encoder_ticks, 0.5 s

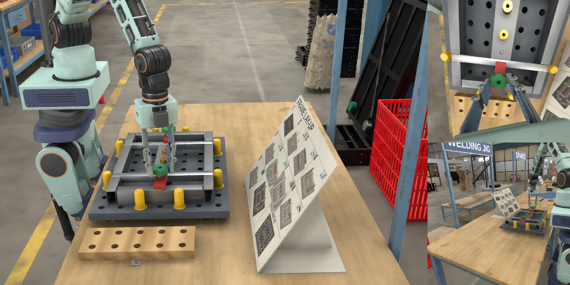R joints 56 38 4 106 -5 36 -160, 325 -384 945, 0 -1 -100, 93 37 0, 41. Torso joints 452. Base. Camera 465 -1492 1523, 0 91 -42, 100 -1 -2
2681,2483,2097,3252,1989,2457,227,41,452,0,0,2048

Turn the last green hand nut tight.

2532,2492,1908,3249,2190,2466,831,33,451,0,0,2048
